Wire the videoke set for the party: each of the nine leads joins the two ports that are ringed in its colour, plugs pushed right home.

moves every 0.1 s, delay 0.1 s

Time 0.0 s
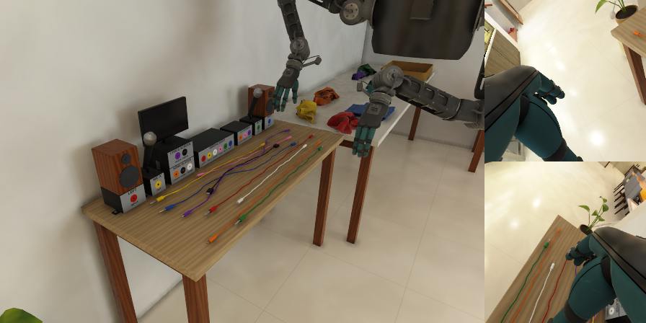C527 R544596560499600499443499418096t515488623i521606624m504606625r487607622e546483643 L596608490500600500557500582096t515512623i521394624m504394625r487393622e698588504

hold
Rm500498500
Ri498500500m500481499r500489501
Ri496500500m500456485r500458494
Ri495500500m502444462r502436467
Rm502458456r503448447
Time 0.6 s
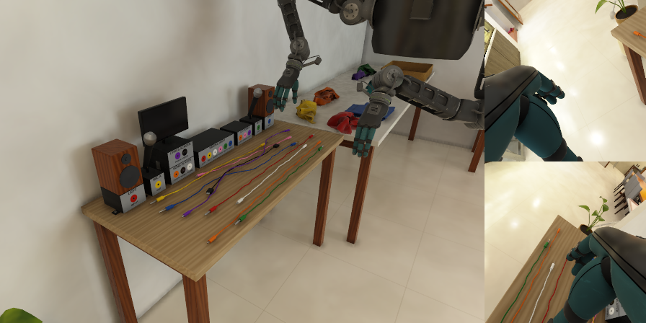C527 R544596560499600499443499418081t515488623i518606624m504562610r488564615e546483643 L596608490500600500557500582096t515512623i521394624m504394625r487393622e698588504

Ri498500500m502481468r502476456
Rr501496478
Rm500499493r500499493
Rt500501500i499499500m500500495r500500495
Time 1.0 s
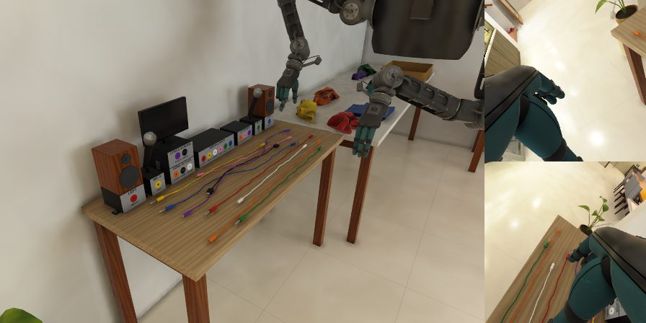C527 R544596560499600499443499418071t515488623i516605624m506543578r490539570e546483643 L596608490500600500557500582096t515512623i521394624m504394625r487393622e698588504

R497504495498504499500t500512501i499489501
R493511487496509498500t500514501r500501498
R489519477493515496500t500514499i500485496
R485525469490521495500t500511493i500487489
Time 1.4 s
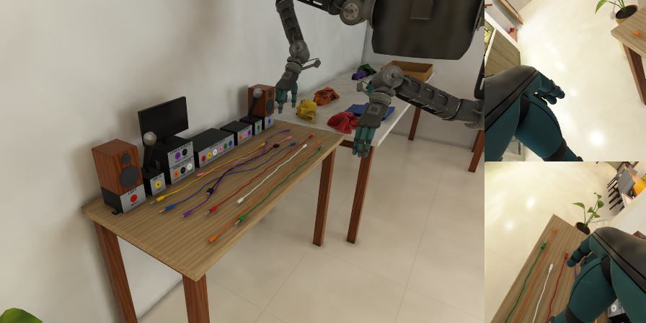C527 R541601555502600494433497426051t515501624i515592624m506544574r490540566e543495645 L596608490500600500557500582096t515512623i521394624m504394625r487393622e698588504

R482529464488525494500t500513485i501486483
R482530463487526494500t500511485i501489487
R482531463487526494500t501511489i502490493
R481531463488526495500t502514495i502490499
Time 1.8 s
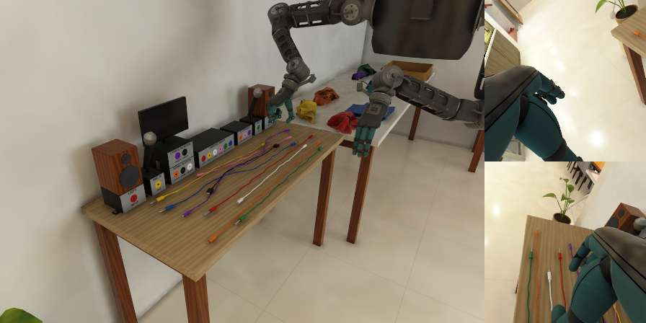C527 R534613539507596474410494456028t516516609i516575608m506544574r490540566e543533646 L596608490500600500557500582096t515512623i521394624m504394625r487393622e698588504

R482530462488526495500i501493500
R483530463488525495500t500503498i500499499m500500499r500500499
R485525468489521496500t500499500i500495500m501500500r501500500
R489518476492516497500t500502500i500499500r501500500
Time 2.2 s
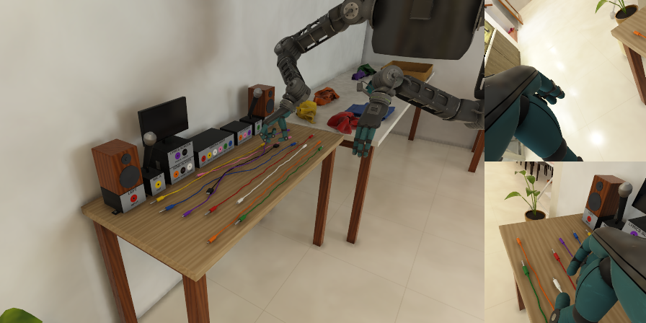C527 R527625523503590457400499490016t517525606i517569608m506544574r490540566e553563636 L596608490500600500557500582096t515512623i521394624m504394625r487393622e698588504

R493510486495510498500t500498500i501495499m500500499r500500499
R497504495t500503500i500497500m499500500r499500500
Rt500504500i500497500
Rt501504500m500500501
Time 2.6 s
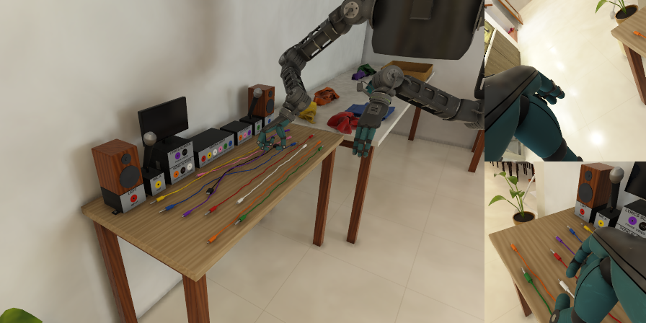C527 R525628519501588453400500499012t517527607i518565608m506543574r490540566e556568632 L596608490500600500557500582096t515512623i521394624m504394625r487393622e698588504

R500500499t500501500
Rt501501499i501496499m500500499r500500499 B502500499
R500500500t500500499i500498499m500501500r501500500 B506500495
Rt501504498i501495498m500500498r500500498 B513500490
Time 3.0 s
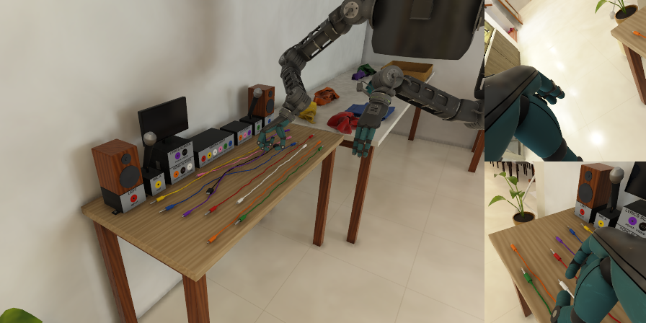C527 R525628519500588453400500500008t518529606i518562607m506543573r490540565e555568632 L595609490500600500558500582096t515512623i521394624m504394625r487393622e697588503

Rt500501501i500502501m500500501r500500501 B520500484
B527500479
Ri499503501 B534501474
B540502470
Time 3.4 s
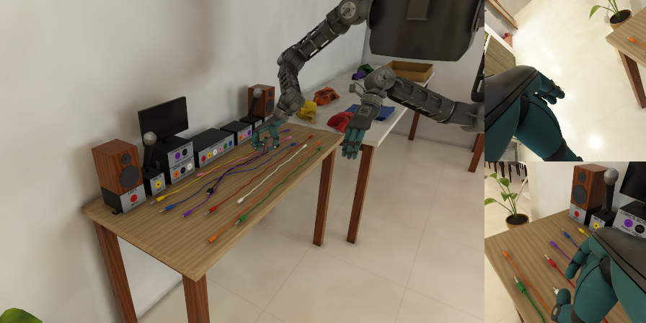C527 R515628519497588453400500506008t518531607i518564608m506543574r490540566e553568629 L584609485500600500563500578096t515512623i521394624m504394625r487393622e686588493

B546503466
B551505462
B555507458
B560509455
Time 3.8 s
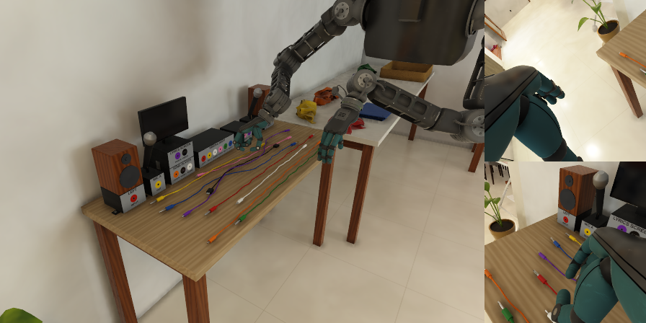C527 R498628518492588454401500517008t518530607i518564608m506543574r490540566e548568623 L563608476500600500571500571096t515512623i521394624m504394625r487393622e665588473

B564511452
B566514450
B568517448
B569521447
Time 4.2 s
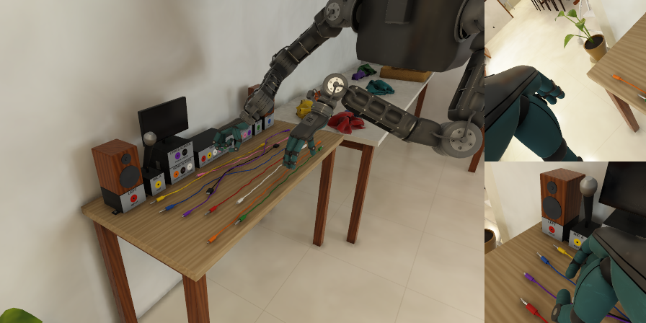C527 R479628517486588455405500531008t518530607i518564608m506543574r490540566e543568614 L536608467500600500581500559096t515512623i521394624m504394625r487393622e637588448

B569524447
B569526447
B567528447
B564531448
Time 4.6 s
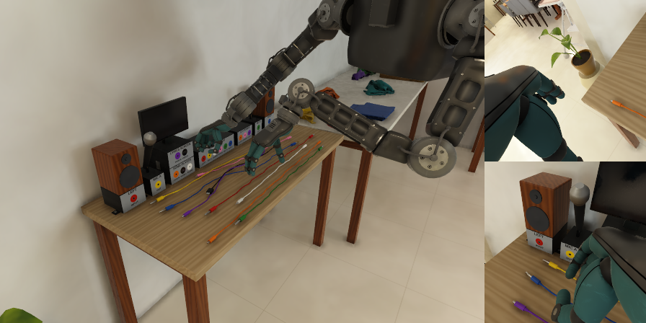C527 R461628515479588458411500546008t518530607i518564608m506543574r490540566e540568601 L510608457500600500589500546096t515512623i521394624m504394625r487393622e606588422

B560533450
B557533452
B553532454
B547532457
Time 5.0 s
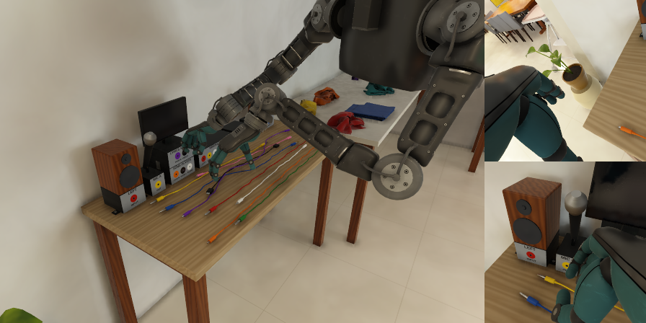C527 R448628514473588462419500558008t518530607i518564608m506543574r490540566e539568588 L488608449500600500595500532096t515512623i521394624m504394625r487393622e579588401

B542531461
B537529464
B532527468
B526523473
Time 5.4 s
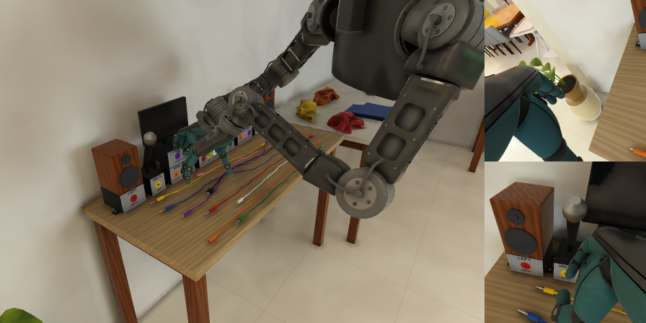C527 R441628513469588465426500567008t518530607i518564608m506543574r490540566e540568576 L474608444500600500598500522096t515512623i521394624m504394625r487393622e559588386

B521519478
B516515483
B511511488
B506507493
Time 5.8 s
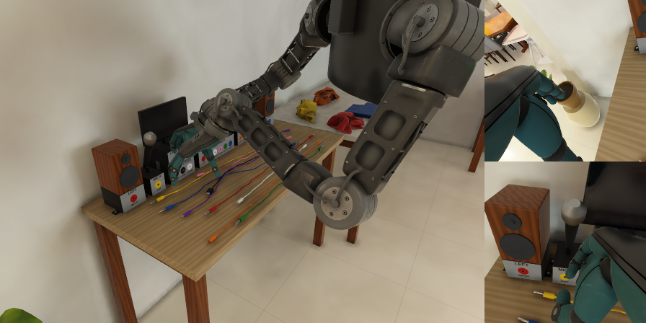C527 R439628513467588467429500571008t518530607i518564608m506543574r490540566e541568570 L467608442500600500599500516096t515512623i521394624m504394625r487393622e549588380

hold
hold
hold
hold
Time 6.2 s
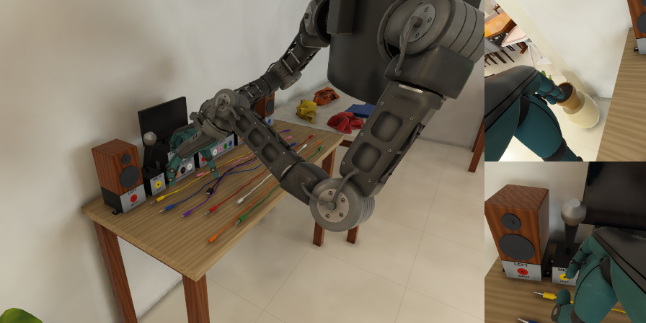C527 R439628513467588467430500571008t518530607i518564608m506543574r490540566e541568570 L467608442500600500599500516096t515512623i521394624m504394625r487393622e548588379

hold
R500501500 L500501500
R500506500e500506500 L500506500e500506500
R500514500e500514500 L500514500e500514500
R500521500e500521500 L500521500e500520500
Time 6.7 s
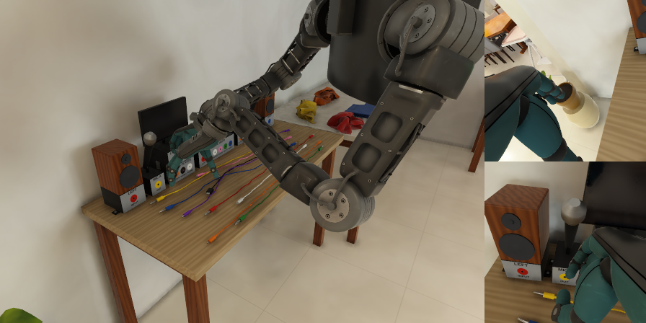C527 R439630513467588467430500571008t518530607i518564608m506543574r490540566e541571570 L467610442500600500599500516096t515512623i521394624m504394625r487393622e548591379

R500526500e501523499 L500526500e502522500
R500526500e501523499 L500525500e502522500
R501523500e500522499 L500523500e501521500
R501520500e500521500 L500520500e500521499
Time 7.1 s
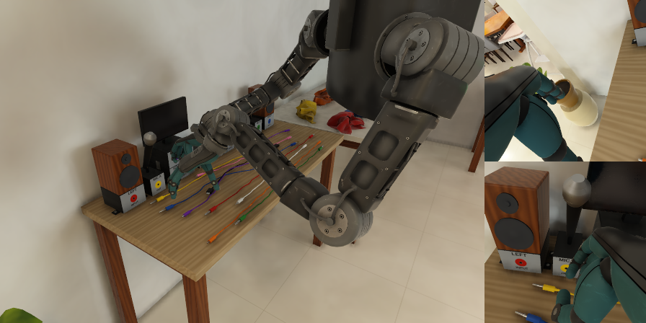C527 R439641513467588467430500571008t518530607i518564608m506543574r490540566e541581569 L467621442500600500599500516096t515512623i521394624m504394625r487393622e549600379

R500520500e500521500 L501520500e500521499
R500521500e500521500 L501520500e500521500
R500520500e500520500 L500520500e500521500
R500515500e499519502 L499516500e498520500
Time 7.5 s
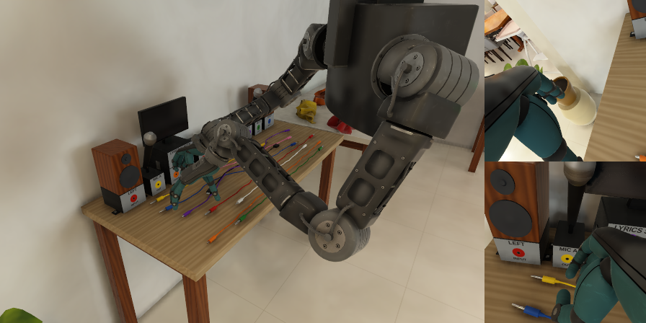C527 R439650513467588467430500571008t518530607i518564608m506543574r490540566e541590569 L467630442500600500599500516096t515512623i521394624m504394625r487393622e549609379

R500508500e499512502 L500508500e497514500
Le499506501
hold
hold
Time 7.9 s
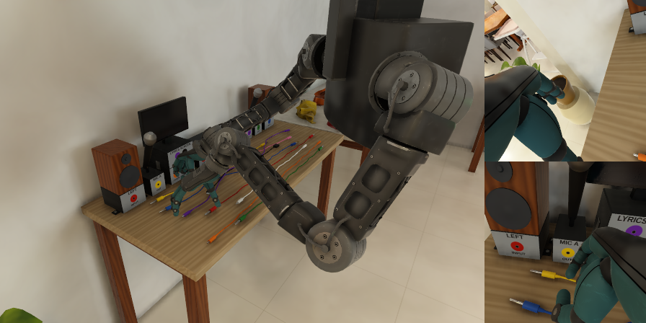C527 R439652513467588467430500571008t518530607i518564608m506543574r490540566e541593570 L467633442500600500599500516096t515512623i521394624m504394625r487393622e548613379

hold
R499510498 L508506501506503497500
R497521497500499500500 L516512503513507494500e515503482
R498531495 L523516503519510492500e522504475
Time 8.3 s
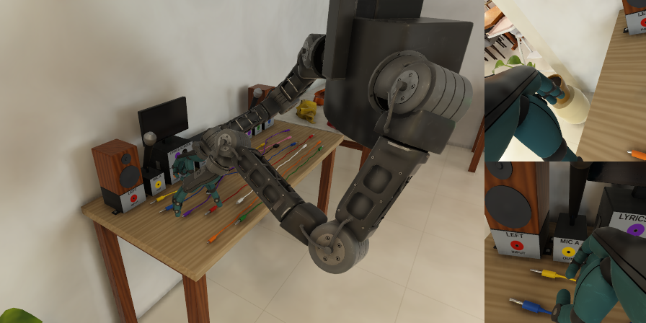C527 R438657512467588467429500571008t518530607i518564608m506543574r490540566e541595568 L471635443504600509599495511096t515512623i521394624m504394625r487393622e552614376

R499534496 L525515502522511492500e529505475
R500530499 L526510501525509493500e536505474
R500522501 L527505498526507496500
R500512500 L526499491527505499500
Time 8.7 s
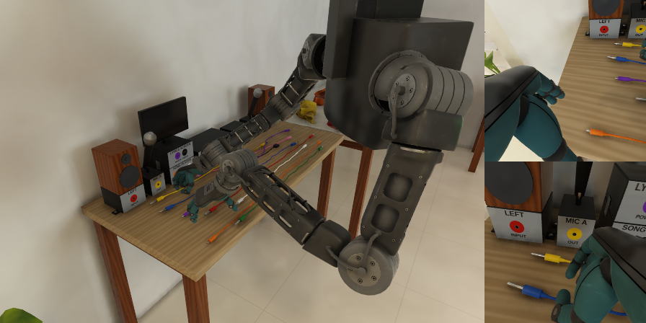C527 R438669512467588467429500570008t518530607i518564608m506543574r490540566e541599563 L482639445516590541599486493096t515512623i521394624m504394625r487393622e566616365

L525494485527502502500
L523488477527498505500
L522482471526494508500
L520477462523490510500
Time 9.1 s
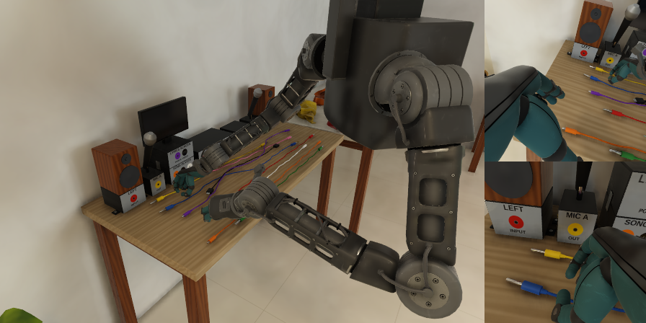C527 R438670511467588466429500570008t518530607i518564608m506543574r490540566e541600563 L492633437509568573600497491096t515512623i521394624m504394625r487393622e589611350

R500501500 L518474456520488511500
L516475455516487510500
L513477458512487509500
L509482468508489507500
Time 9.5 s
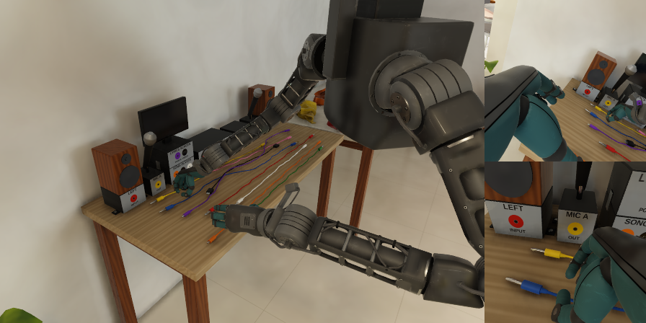C527 R438670511467588466429500570008t518530607i518564608m506543574r490540566e541600563 L499622419485549586599512511096t515512623i521394624m504394625r487393622e608595336

L506488479505492505500
L503494490
hold
L499500500
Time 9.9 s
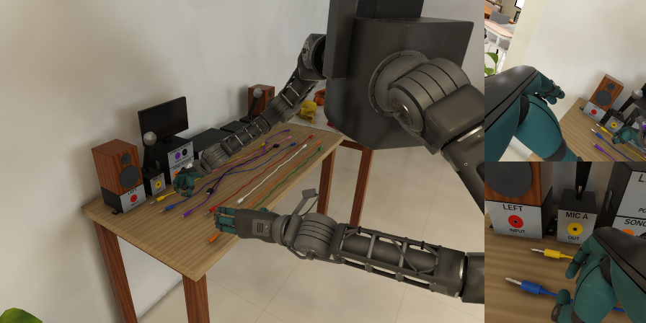C527 R438670511467588467429500570008t518530607i518564608m506543574r490540566e541600563 L500618413477544587597516518096t515512623i521394624m504394625r487393622e613589332

hold
hold
hold
R496506496t500498499i500502500
R492512493
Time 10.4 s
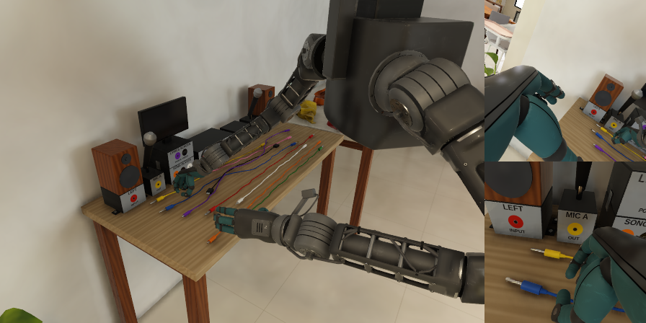C527 R438670511467588467429500570008t518530607i518564608m506543574r490540566e541601562 L500618414477544587597516518096t515512623i521394624m504394625r487393622e612589332

R489515490t500498500
R489515491500501500500
R492514494
R496514496
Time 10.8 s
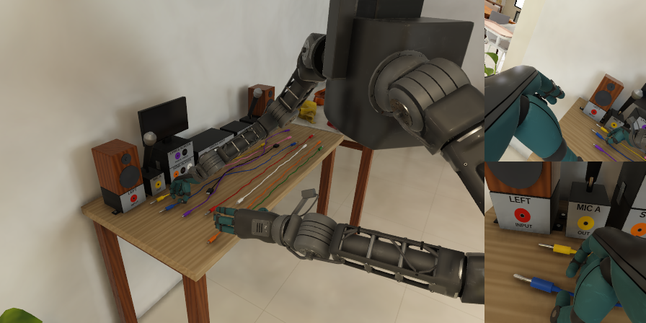C527 R433677507467588467430500571011t518528606i518566608m506543574r490540566e538605555 L500618414477544587597516518096t515512623i521394624m504394625r487393622e612589332

R498512499
R500509499
R500505500
hold
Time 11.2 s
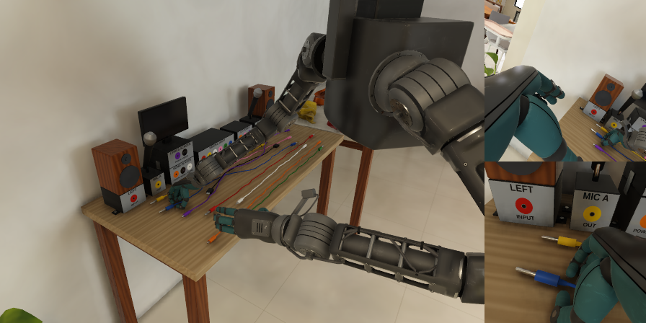C527 R432681507467588467430500571011t518528606i518566607m506543574r490540566e537606552 L500618414477544587597516518096t515512623i521394624m504394625r487393622e612589332

hold
R500499500t499505500i500496500
R499496499
R499496499i500495500
Rt500502500i500495500
